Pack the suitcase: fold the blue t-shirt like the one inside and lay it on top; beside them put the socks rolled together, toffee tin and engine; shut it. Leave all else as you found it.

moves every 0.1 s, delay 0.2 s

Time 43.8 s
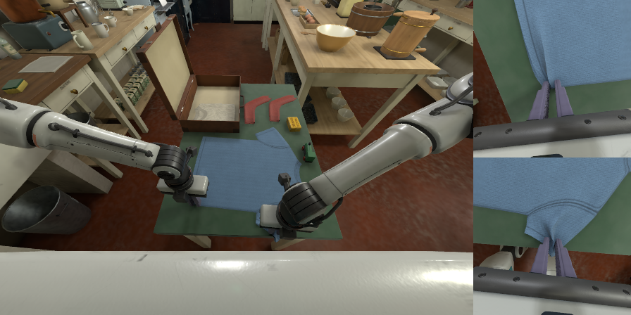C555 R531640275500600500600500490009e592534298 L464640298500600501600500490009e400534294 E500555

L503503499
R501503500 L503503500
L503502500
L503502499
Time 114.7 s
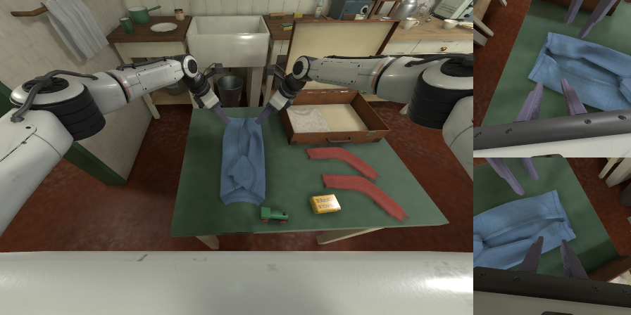C555 R526615383463590523552499585039e580532302 L489614384539590521547500412040e429541304 E500555

Re503509499 Le496511501
Re502509498 Le498510500
Re502510498 Le498510500
Re502510498 Le499510500
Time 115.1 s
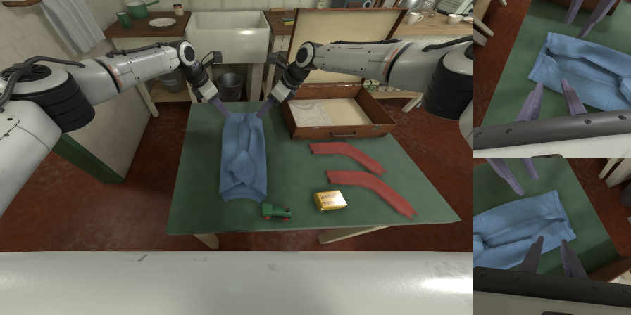C555 R526606383463590523552499585039e582527301 L489606384539590521547500412040e427537304 E500555

Re501509499 Le499509500
Re500508499 Le499508500
R500501500e500508499 Le500507500
Re500507499 L500501500e500506500
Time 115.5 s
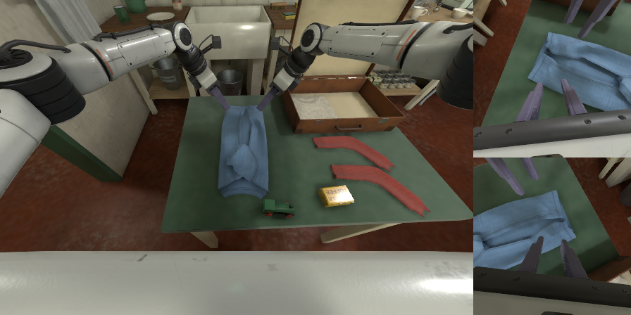C555 R526596383463590523552499585039e582522301 L489596384539590521547500412040e427531304 E500555

Le500506500
hold
hold
hold
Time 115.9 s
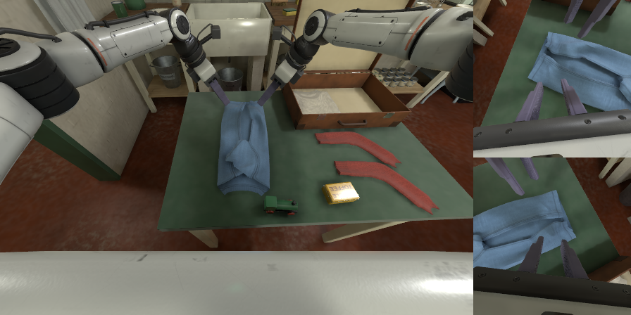C555 R526593383463590523552499585039e582520300 L489592384539590521547500412040e427530304 E500555

hold
R498503504501502501500 L502503504501498499500
R497505508502503502500 L504505508502497498500
R497506510502504503500 L505506510502496497500
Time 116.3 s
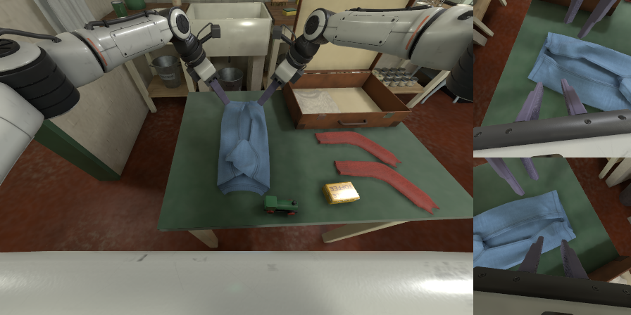C555 R526593384463590524553499585039e582520300 L489592384539590521548500412040e427530304 E500555

R497506510502504504500 L506506510502496497500
R497506510502505504500 L506505511502496497500
R497506511502505503500 L506505512502496496500
R496506512503505503500 L506506512502495496500
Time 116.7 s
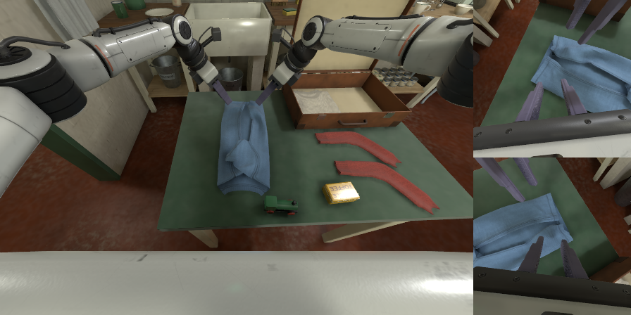C555 R524595388460587529558500582039e582524301 L491595388541587526553501415040e429533304 E500555

R496506512503505504500 L506507512503495496500
R496506512503505504500 L507506513503495497500
R496507511503505504500 L506507512502495497500
R497509507 L504509509502497498500
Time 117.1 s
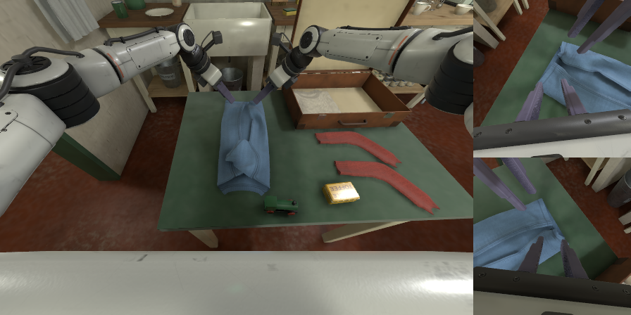C555 R523598394458583536565500576039e580527302 L494598394544584533559500420040e432536305 E500555

R499512504 L502511505501498499500
R498511503 L502512503
R499512501 L501512502
R499510502 L501511502
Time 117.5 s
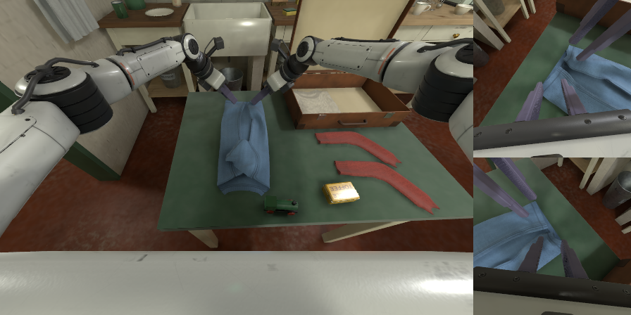C555 R522602396457582538566500575039e578531302 L495602397545582536562500422040e436540305 E500555

R499509501 L500510502
R499506501 L501506501
hold
L500500500500500500497
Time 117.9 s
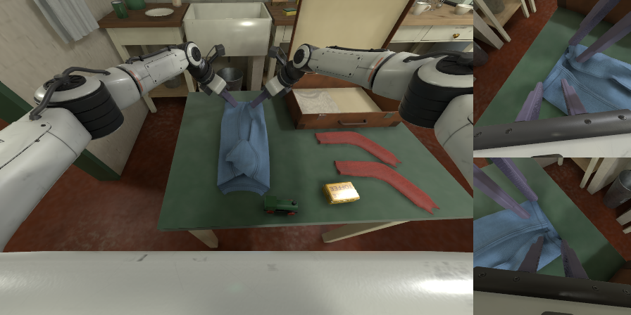C555 R521606396457582538566500575039e577534303 L496606398545582535562500422040e438542304 E500555

hold
hold
L500501500500500500509
hold
hold
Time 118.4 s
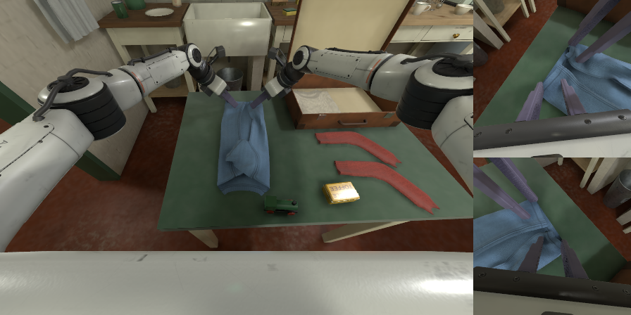C555 R521607397457582538566500575039e577534303 L496607398545582536562500422037e438542304 E500555

hold
hold
hold
hold
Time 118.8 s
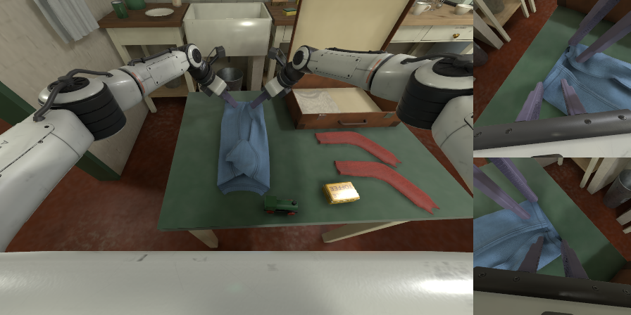C555 R521607397457582538566500575039e577534303 L496607398545582536562500422039e438542304 E500555

R500501500
R500502500 L500501500
R500503500 L500502500
R500503500 L500503500
R500503500
L500502500
R500503500 L500502500
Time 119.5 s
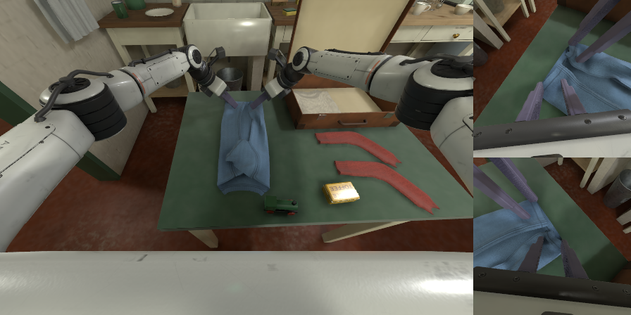C555 R521607397457582538566500575039e577535303 L496607398545582536562500422039e439543304 E500555

R500504500 L500503500
L500503500
R500504500 L500504500
hold
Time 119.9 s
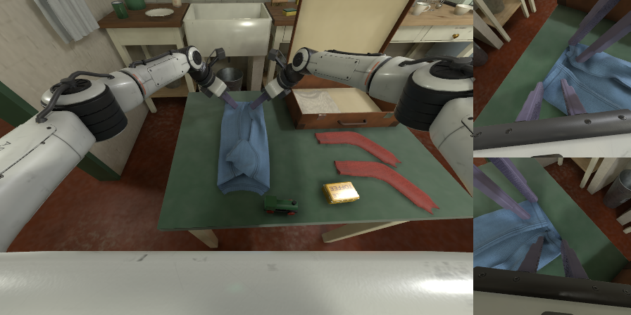C555 R521608397457582538566500575039e577535303 L496608398545582536562500422039e439543305 E500555

hold
R500505500500500499496 L500504500500500500495
hold
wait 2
L499505501
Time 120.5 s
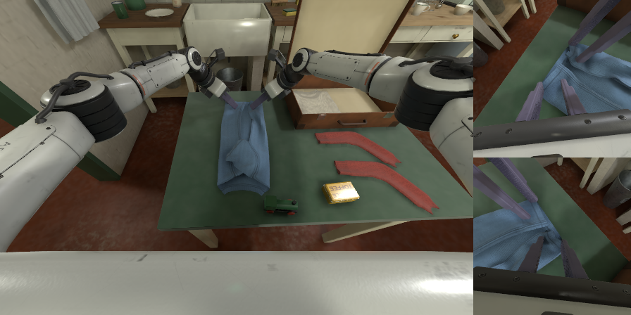C555 R521608397457582539566500575039e577535303 L496608398546581536562500422035e438543305 E500555

hold
R501505500499500500495 L499504500500500501496
R500505500 L500504500
R500505500500500499496 L500505500499500501495
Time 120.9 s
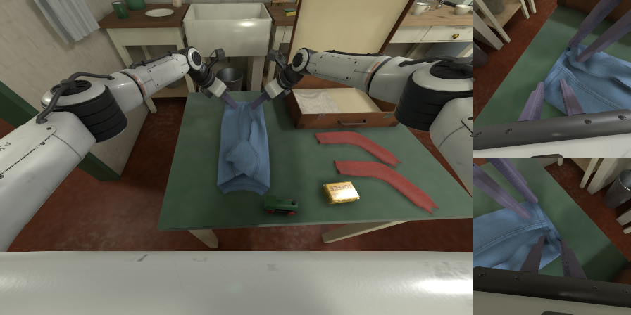C555 R521608397456582538566501575030e577535303 L496608398546581536562500422031e438543305 E500555

R500505499 L500504499
R500506500500500499495 L500504499500500501495
R500506499 L500505499
R500506499500500499495 L500505499500500500495
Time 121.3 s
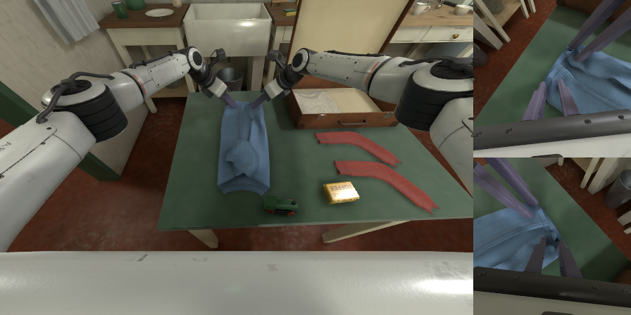C555 R520608396456581538566501575022e577535303 L497608397545582536562500422021e438543305 E500555

hold
R500506500500500499496 L500505499499500501496
R500506499 L501506499
R500506499500500499496 L501506499499500501496
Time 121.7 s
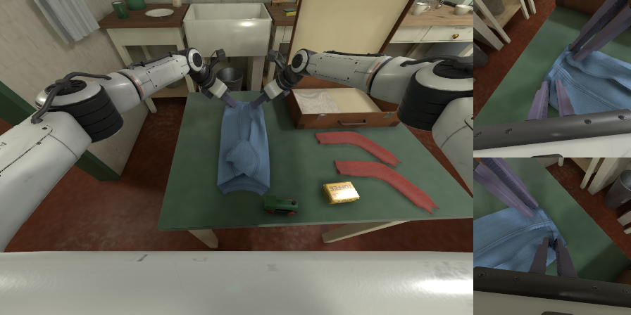C555 R520608396456581538566501575013e578535303 L497608397546581536562500422013e437543305 E500555

hold
R500507500499500499497 L500505499500500501497
R500507499 L501505498
R500507499 L501505498499500500500
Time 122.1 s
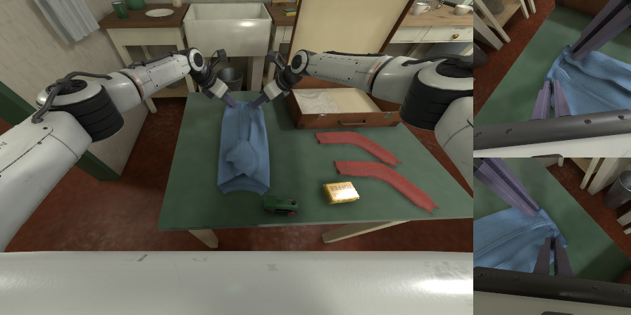C555 R520608395456581539566500575005e578534303 L497608397545582536562500422003e436543305 E500555

R499507499
R499506498 L502506497
hold
R498507498 L502505497
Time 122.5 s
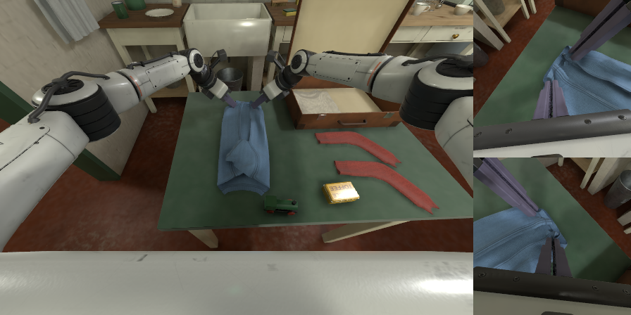C555 R519608395457581539567500575005e578534303 L497608397545581537562501422003e435543305 E500555

hold
R499506498
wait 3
R499503498 L501502497
R499500498 L501498497
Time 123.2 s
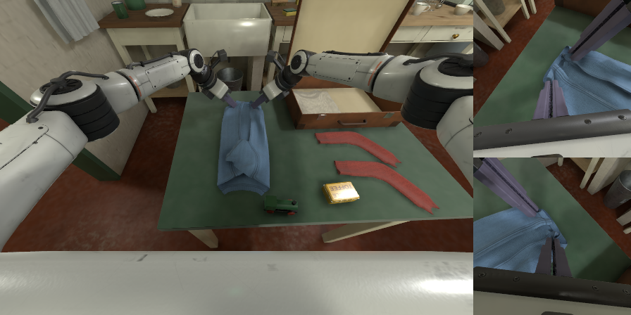C555 R519608395457581539567500575005e579534303 L497608396545581537563501422003e435543305 E500555

R499495498500500499500 L501494498
R500490497 L500489498500500500500
R500484497501500500500 L500484497501500500500
R500481496 L499481497
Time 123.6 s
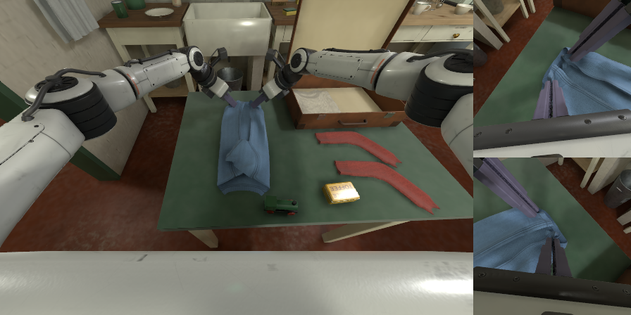C555 R519605394457582539567499575004e580531302 L498605395545582536562500422003e433541304 E500555

R500480494501500500500 L500480494501500500500
R501480493501500500500 L499479492501500500500
R500480491501499500500 L499479490501501500500
R500480489501500500500 L499480488501501500500
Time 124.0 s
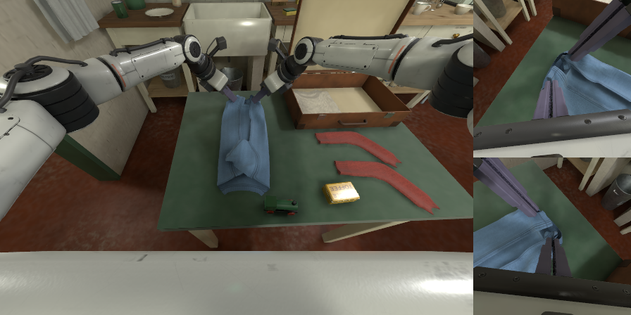C555 R519596391457581540567498575004e584525300 L497595392545581538562502422003e427536304 E500555

R499481487501500500500e512481491 L499482486501500500500
R500481485501500500500e511479491 L498482485501500500500e482484495
R500483484501500500500e512481490 L498483484501500500500
R500484483e511482490 L499483483501500500500
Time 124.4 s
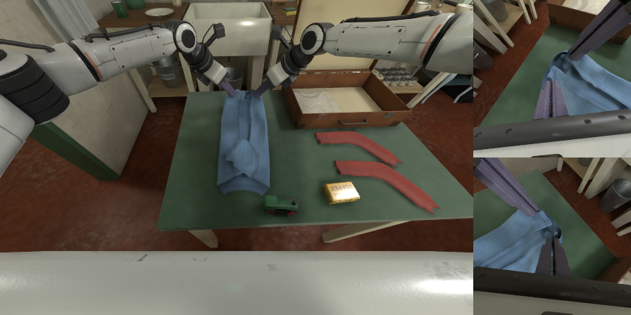C555 R519588386457580542567497575004e589516297 L497587387545580539562504422003e419530302 E500555

R499486482501499500500 L500486481501500500500
R498486482 L499487482
R499489483 L499489483
R499492486500500500500 L499491486501501500500
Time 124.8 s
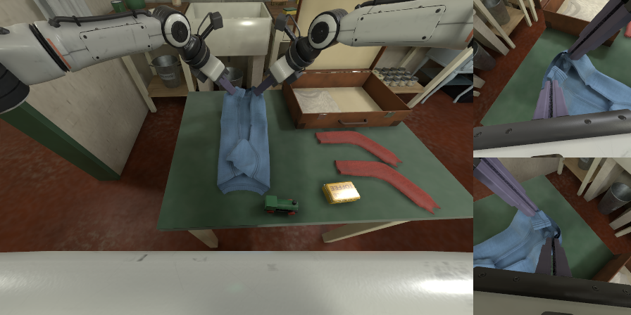C555 R519580377457579543566495575004e594509293 L496580378545580541562505422003e412524299 E500555

R500496492 L500495492
hold
L501501500499500500500
hold
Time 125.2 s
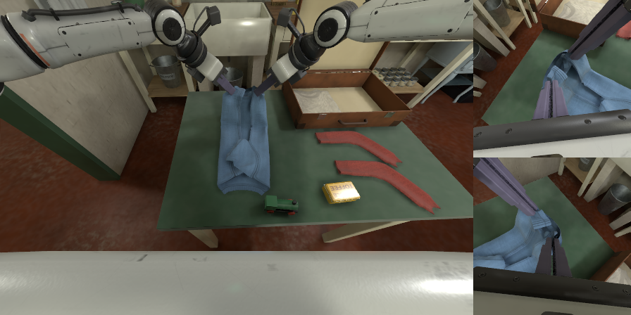C555 R519578374457579543566495575004e596506291 L496578375545579541562506422003e409522298 E500555

hold
hold
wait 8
Re499495500 Le499496500
Re499492501 Le499494500
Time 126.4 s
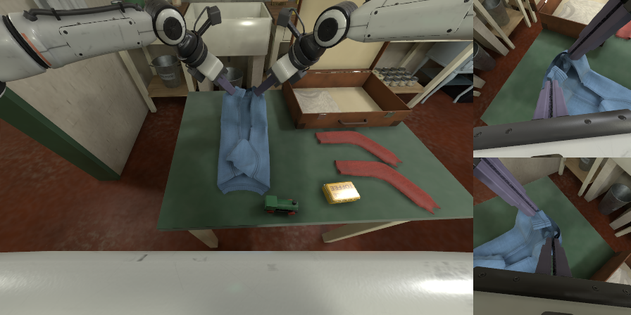C555 R519579374457579543566495575004e596507291 L496578375545579541562505422003e409523298 E500555

R500501500e499492502 Le499493500
Re500492502 L499502500e499493500
Re499491502 Le500492501
Re499490503 L500501500e500491501
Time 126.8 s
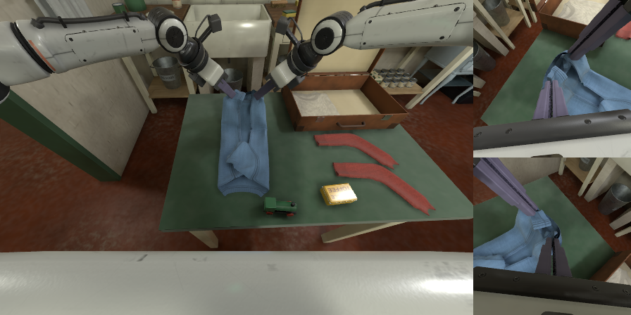C555 R519583374457579543566495575004e596508291 L496583375545579541562505422003e409524298 E500555

Re499488503 Le500490501
Re498487504 Le500489501
Re498488504 Le501489501
Re497487504 Le501488501
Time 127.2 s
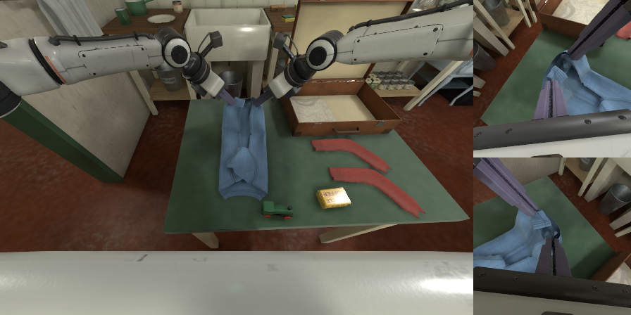C555 R519592374457579543566495575004e595511293 L496592375545580541562505422003e409528299 E500555

Re497488504 Le501489501
Re497489503 Le501490501
R500500500e497490503 Le501491501
R500499500501501500500e498491503 L500499500e501491500
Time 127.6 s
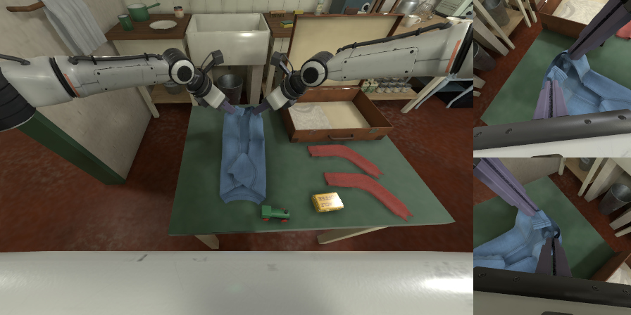C555 R519602374457579543566495575004e593516295 L496601375545579541562505422003e410533299 E500555

Re498492502 Le501492500
R500500499500500500500e498494502 Le501494500
Re498495502
hold
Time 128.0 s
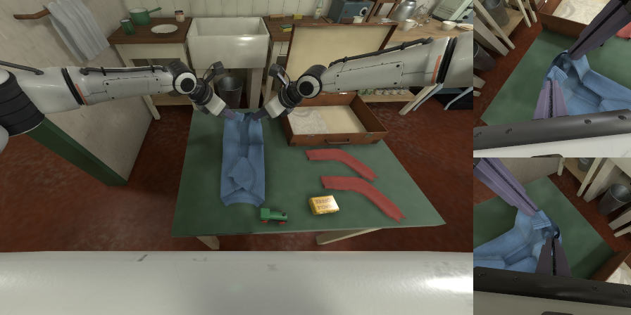C555 R519607374457579544566495575004e593518296 L496607375545580541562505422003e411535299 E500555

R500500500
hold
hold
hold
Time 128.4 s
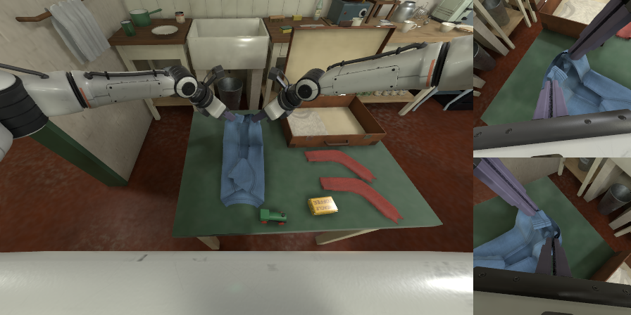C555 R519608374457579544566495575004e592518296 L496608375545579541562505422003e411536299 E500555

hold
R501494494501500501500 L499494493502499500500
R501489487e512491492 L498489486
R501488482501500501500e515493491 L498488481502500500500
R500491479e514494491 L499491478502500500500
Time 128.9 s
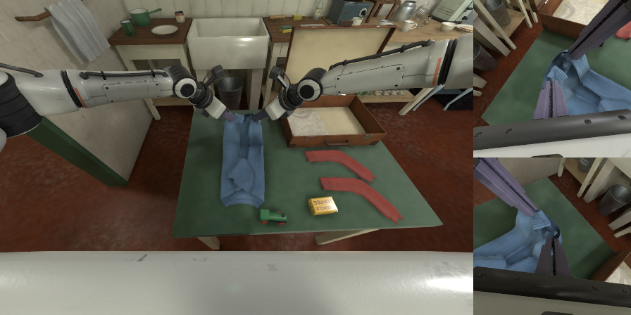C555 R519606371456578544566495575004e595516295 L496605372544579543563507422003e408533298 E500555

R499493476501500500500e518498489 L499493476
R498493472502500500500e522506488 L498494472501500500500
R498494471e521511489 L499495470
R499496472501500500500e517508490 L499496470501500500500
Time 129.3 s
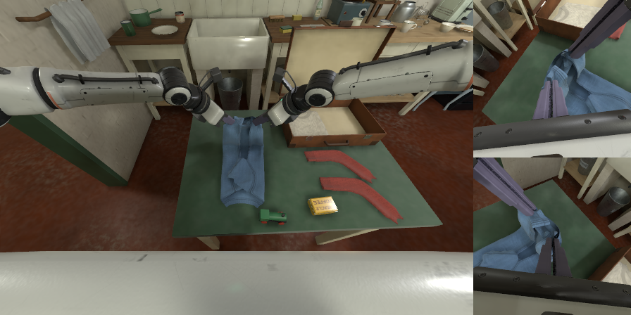C555 R518602359456577546567493574004e602516290 L495602359544577545563509423003e402530295 E500555

R499498472501500500500e513504491 L499499471501500500500
R498500471501500500500e513504491 L498501470
R498503471501500500500e510507493 L499502470501501500500
R499504471501500500500 L499504471
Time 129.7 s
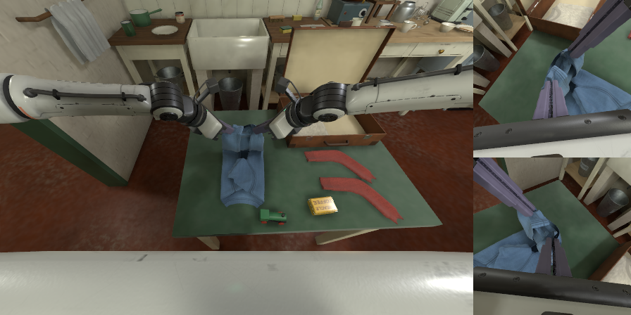C555 R518601346456576548567492574004e609519286 L494601346545577547563510423003e396530292 E500555

R499505472501500500500 L499506472501500500500
R499508473501500500500 L499507472501500500500
R499510474501499500500 L499509473501500501500
R499511475501499500500 L499511474501500501500
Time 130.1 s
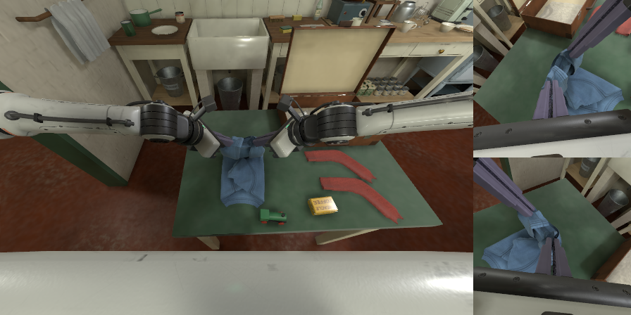C555 R517604334456575549567490574004e614524283 L494604334545576548563512423003e392534289 E500555

R499512476501500500500 L499513476501500500500
R499513477501500500500 L499514477501500500500
R498515479501500500500e501515500 L499515479501500500500e498514497
R499516481502500500500e500515500 L499516480501500500500e498514497
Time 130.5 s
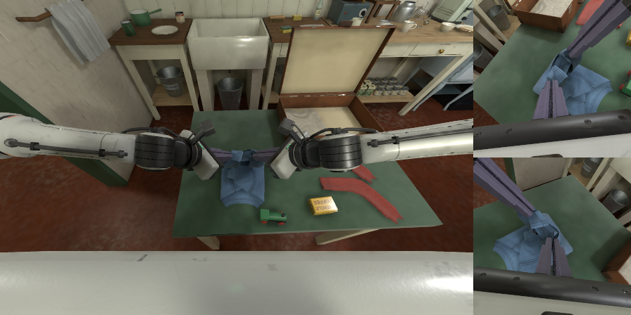C555 R517608325456574550567489574004e616531281 L494609324544575549563513423003e391540287 E500555

R499515484 L499515483501500500500e500514497
R499514486501500500500 L500514486501500500500e501513498
R499515488 L500515488501501500500
R500516490501500500500 L500516490501501500500
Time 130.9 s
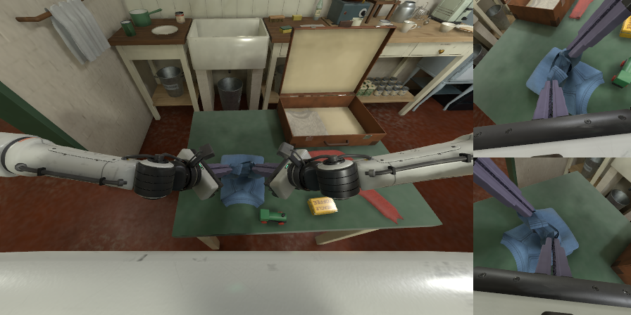C555 R516615317456573552567488574004e616538281 L493615317544574551563515424003e391547286 E500555

R500516491 L499516491501500500500
R500516492501500500500 L500516492501500500500
R500515494501500500500 L500515494501500500500
R500513496501500500500 L499513496
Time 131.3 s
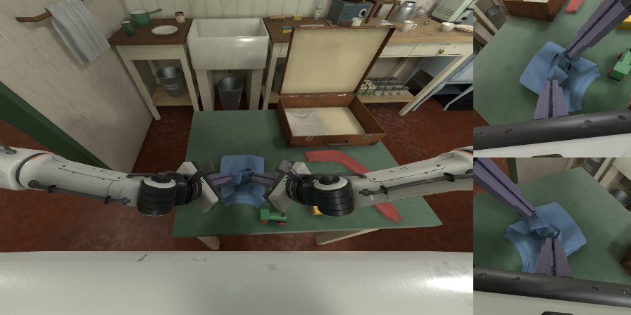C555 R516623313456572553567486573004e616545280 L493623312545573552562516423003e391553284 E500555

R500513497 L499513497501500501500
R500513498501500500500 L500513498
R500511499 L500511499501500500500e502506499
R500509500 L500508500e502503500
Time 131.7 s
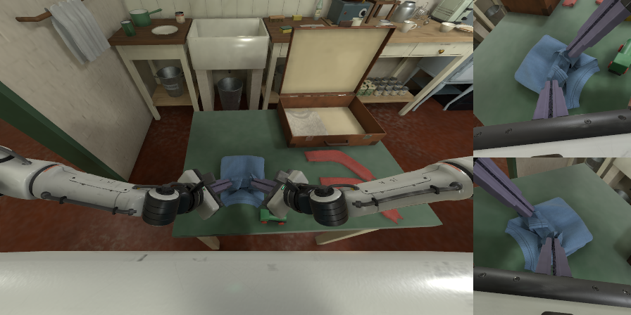C555 R516628312456571554567486573004e615550279 L493628311544573553562517424003e392558283 E500555

L500505499
R500501500
L500500500
hold
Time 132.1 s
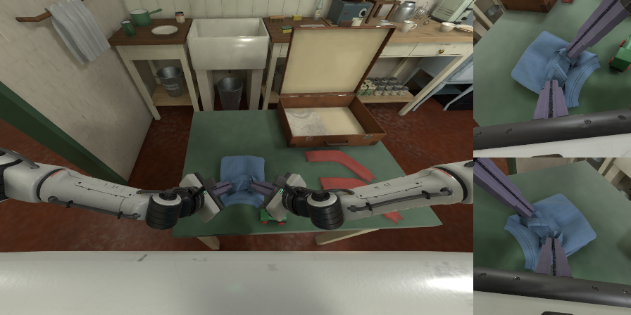C555 R516630312456571554567486573004e615552279 L493631311545572553562518424003e392559283 E500555

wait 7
R504499500 L496499500
R508498501500500500519 L492498501500500500524
R508497503 L491497503
R506497506500500500526 L492496506500500500527
R505495506e503491499 L494494505
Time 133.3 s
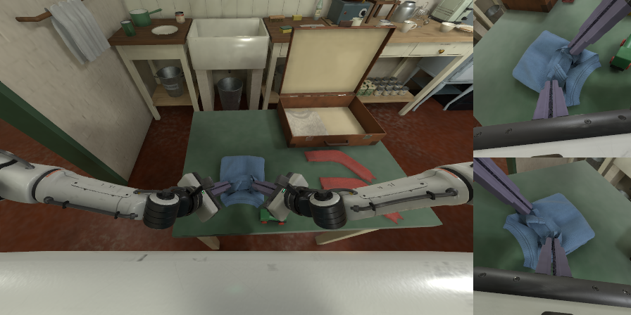C555 R518630312456571554567486573009e617551277 L491630311545572553562517424003e389557281 E500555

R505493504e503489500 L495491504
R505491503e503491498 L496490502
R505490502 L495489502
R504489502 L495489502
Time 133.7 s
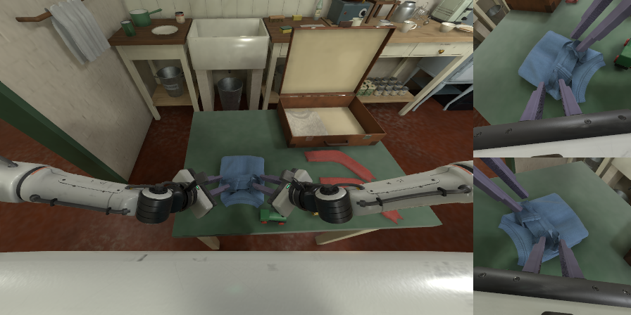C555 R521627314456571554567486573030e619546277 L488626313545572553562517424030e387554280 E500555

R504489502 L495489502
R505490503 L495491504499501501500
R504490504500499499500 L497492506498502502500
R503494506497497498500 L499495509496504503500
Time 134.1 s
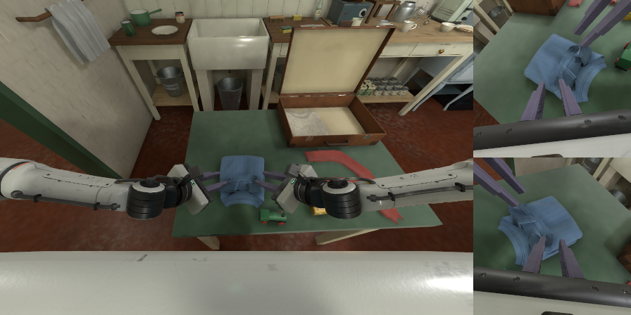C555 R523622315456571554567486573030e621543274 L486622314545572553562517424030e384549279 E500555

R502498509495495496500 L500498510494506503500
R501499510494493496500 L500499511494507503500
R501499510493493496500e493479507 L500498511494507504500e508474511
R502498510494493496500e494485506 L500498511494506504500e509473512
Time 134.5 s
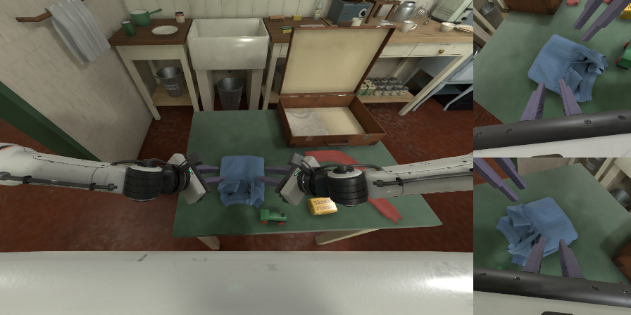C555 R524620319455577546560487579030e620534277 L486620319545578543554514417030e385541282 E500555

R501498509494493496500e493485507 L500498511494506504500
R501499508494494495500e491485509 L500499509494506504500
R501498508494494496500e488483510 L500499509494506503500
R501498508495494496500e489484509 L499498510495505503500
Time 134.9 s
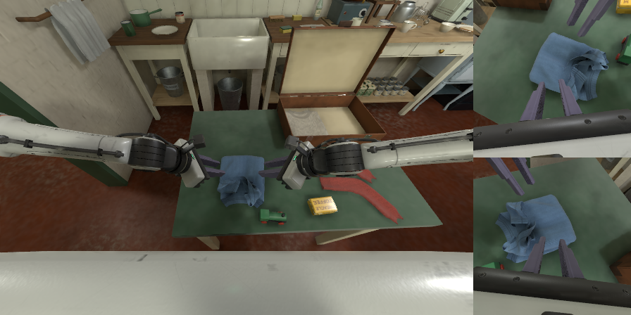C555 R524619323457583535551491585030e617527280 L486619323544584531545509411030e390530287 E500555

R501498509495494496500e489487508 L499498510495505503500e509489507
R502499508495495496500e490491508 L500498508495505503500e508495505
R502498508495495497500e492494506 L500498508496505503500e507497505
R501499507495495497500e493499506 L499499508496505503500
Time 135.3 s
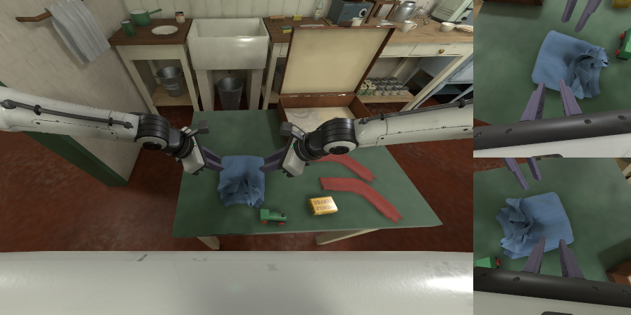C555 R525619327458587525544495590030e612522284 L485619327543588522539505408030e394524290 E500555

R501499506496495497500e493502506 L500498508496505503500
R500499503497497498500 L500498504497503502500
L500500501
hold
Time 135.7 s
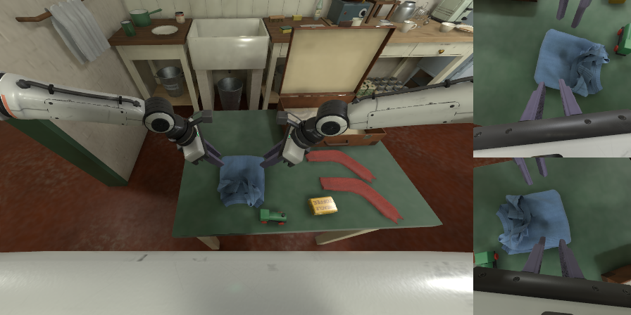C555 R525618329461591516537499593030e609521286 L485618330540590514532501405030e397524292 E500555

hold
R504500504 L502501500498495502500
R507499507 L503502500496491504503
R509498509 L504502500495489505500
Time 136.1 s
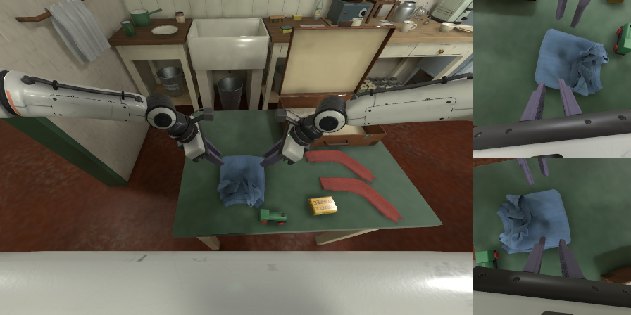C555 R525618330461591516537500593030e610522286 L485618330539591513533500405030e399524292 E500555

R509498510 L503503499495488505504
R509498510 L503503499495488506500
R510498511 L504503500495488506506
R511498511 L505503500495488506500e520493508
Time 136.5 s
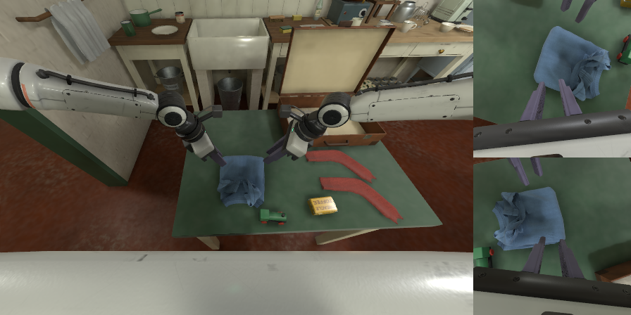C555 R529617334461591516537500593030e611523285 L487619330530594513549496413033e406522296 E500555

R510499511500499501500 L504503499494487506500e522494508
R509499510 L504502499494487506500e521495507
R509498510 L505502499494487506503
R508498510 L505503499494486506500
